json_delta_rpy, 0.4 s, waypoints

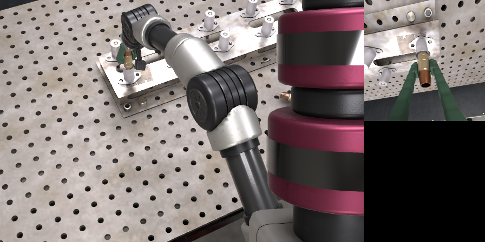R 822 14 154, 45 1 -89, -2 100 0, 21. Camera -20 301 1138, 48 -28 -83, -44 -90 4

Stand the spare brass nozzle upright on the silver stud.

{"arm": {"position": {"x": 0.6, "y": 0.4, "z": -1.6}, "grip": 0.64}}
